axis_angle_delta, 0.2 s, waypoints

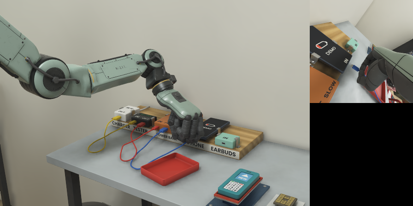R 717 -14 41, -8 -9 -99, 31 -95 6, 0, tips 22 47 130, 25 63 131, 8 54 76, -14 52 67. Base. Camera 80 -916 543, 48 81 -32, 85 -52 -3

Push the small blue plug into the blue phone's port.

position: 0.2 0.1 0.0; rotation: -0.42 0.19 -0.89 0.3; thumb: 0.3 1.9 -1.2; index: 0.4 -1.8 -1.2; middle: 0.0 0.0 0.0; ring: 0.0 0.0 0.0
base: 0.0 0.0 0.0
